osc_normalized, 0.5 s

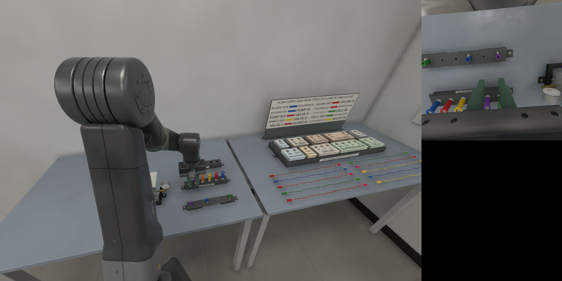R 312 -328 125, 1 1 -100, 50 87 1, 22. Base. Camera -103 -61 691, 62 -55 -56, -67 -74 0

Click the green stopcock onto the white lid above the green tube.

[-0.437, -0.518, -0.228, 0.000, 0.000, 0.000, 0.60, 0.000, 0.000, 0.000]
